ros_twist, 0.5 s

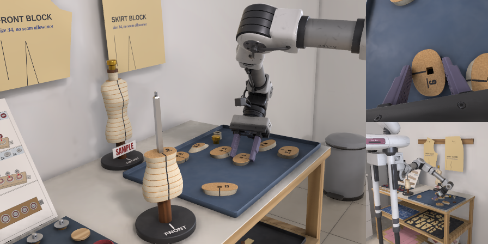R 696 60 784, -24 66 -71, 94 34 -1, 49. Base. Camera 25 831 1213, 74 -61 -30, -65 -76 -5

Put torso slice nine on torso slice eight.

twist: {linear: {x: 0.015, y: 0.057, z: 0.162}, angular: {x: -0.01, y: -0.01, z: -0.20}}
gripper: {position: 0.045}
cmd_vel: {linear: {x: 0.000, y: 0.000}, angular: {z: 0.000}}
